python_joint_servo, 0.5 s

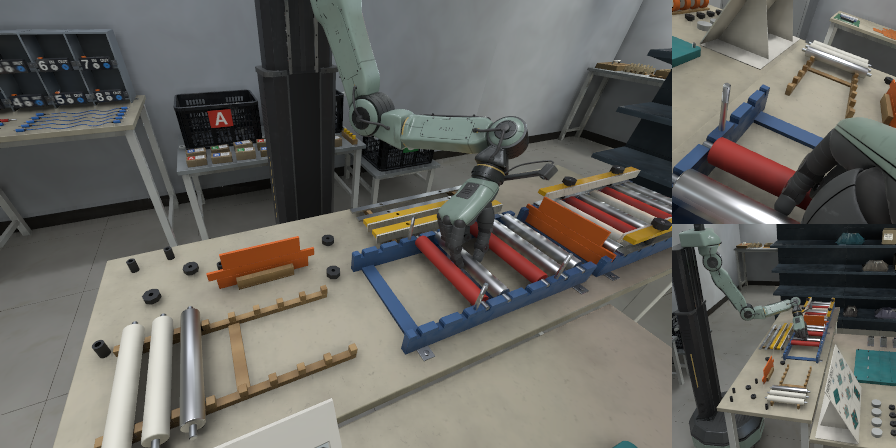R joints -22 20 79 -40 -99 115, 646 73 55, 32 0 -95, -6 -100 -2, 17, tips 22 31 149, 22 80 150, 8 54 76, -13 52 67. Torso joints 720. Base. Camera 937 -402 487, -71 38 -59, 46 89 2
arm.servo_j([-0.387, 0.357, 1.387, -0.703, -1.727, 2.006])
arm.gripper.move(0.017)
arm.move_thumb(0.022, 0.031, 0.149)
arm.move_index(0.022, 0.080, 0.150)
arm.move_middle(0.008, 0.054, 0.076)
arm.move_ring(-0.013, 0.052, 0.067)
torso.move(0.720)
base.move(0.000, 0.000, 0.000)

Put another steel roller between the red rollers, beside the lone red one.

arm.servo_j([-0.387, 0.356, 1.407, -0.704, -1.740, 1.994])
arm.gripper.move(0.020)
arm.move_thumb(0.022, 0.030, 0.149)
arm.move_index(0.022, 0.083, 0.150)
